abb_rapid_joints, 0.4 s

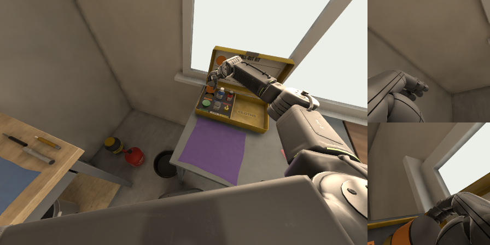R joints 68 37 -71 58 66 -49 11, 696 -270 101, 0 1 -100, 98 19 0, 46, tips 13 9 104, 19 67 105, 5 67 106, -9 35 49, -18 34 44. L joints 4 136 20 89 130 -73 14, 446 354 565, 0 0 -100, -100 0 0, 81, tips 13 10 103, 18 -89 104, 3 -90 105, -11 -90 102, -24 -88 86. Torso joints 738. Base. Head -9 56. Camera 124 -10 596, 55 -8 -83, -15 -99 0
T_ROB_R: MoveAbsJ [68.3,36.6,-70.8,58.1,66.0,-49.2,11.2], vmax, fine, tool0;
T_ROB_R: g_MoveTo 45.8;
T_ROB_R: Set_thumb [12.9,8.6,104.4];
T_ROB_R: Set_index [19.2,67.0,105.1];
T_ROB_R: Set_middle [5.3,67.0,105.5];
T_ROB_R: Set_ring [-8.7,35.1,48.5];
T_ROB_R: Set_little [-18.0,34.3,43.7];
T_ROB_L: MoveAbsJ [4.3,136.3,20.2,89.0,130.0,-72.8,14.4], vmax, fine, tool0;
T_ROB_L: g_MoveTo 80.6;
T_ROB_L: Set_thumb [12.6,10.4,103.3];
T_ROB_L: Set_index [17.7,-89.0,104.3];
T_ROB_L: Set_middle [3.3,-89.5,105.3];
T_ROB_L: Set_ring [-10.5,-90.1,102.1];
T_ROB_L: Set_little [-23.7,-87.9,85.7];
Set_torso [737.9];
Set_base [0.0,0.0,0.0];
Set_head [-8.5,56.2];

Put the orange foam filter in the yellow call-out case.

T_ROB_R: MoveAbsJ [66.6,35.5,-71.1,56.0,65.5,-46.5,10.5], vmax, fine, tool0;
T_ROB_R: g_MoveTo 31.2;
T_ROB_R: Set_thumb [13.2,16.8,104.1];
T_ROB_R: Set_index [18.8,62.6,104.6];
T_ROB_R: Set_middle [5.2,63.5,105.0];
T_ROB_R: Set_ring [-8.8,35.2,48.4];
T_ROB_R: Set_little [-17.4,33.5,44.3];
